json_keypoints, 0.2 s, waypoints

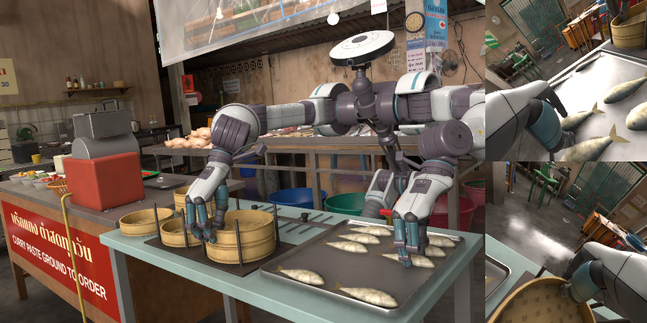R 1045 58 77, -1 -1 -100, 100 -1 -1, 0, tips 22 48 153, 31 66 154, 5 66 154. L 822 435 24, 1 -1 -100, -100 4 -1, 20, tips 21 -30 153, 22 -86 155, 9 -54 92. Base. Camera 1598 749 379, -69 -71 -15, -70 71 -11
{"right": {"points": [1046.8, 59.3, 197.5, 1035.3, 58.5, 77.6, 1055.3, 58.4, 77.4], "thumb": [22.0, 47.9, 152.7], "index": [30.8, 66.1, 153.9], "middle": [5.3, 66.2, 154.3]}, "left": {"points": [821.1, 437.0, 144.3, 802.2, 436.1, 24.1, 842.3, 434.6, 24.6], "thumb": [21.0, -29.6, 152.8], "index": [22.3, -86.4, 154.6], "middle": [9.0, -53.8, 92.3]}, "base": [0.0, 0.0, 0.000]}

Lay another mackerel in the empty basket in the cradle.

{"right": {"points": [1046.8, 59.6, 195.0, 1035.2, 58.9, 75.1, 1055.2, 58.8, 74.9], "thumb": [23.8, 71.8, 142.9], "index": [28.8, 52.1, 147.9], "middle": [6.5, 57.1, 149.8]}, "left": {"points": [821.2, 436.9, 141.5, 801.2, 436.1, 21.4, 842.6, 434.6, 21.7], "thumb": [21.9, -28.7, 153.7], "index": [21.9, -86.5, 154.7], "middle": [8.9, -53.9, 92.5]}}
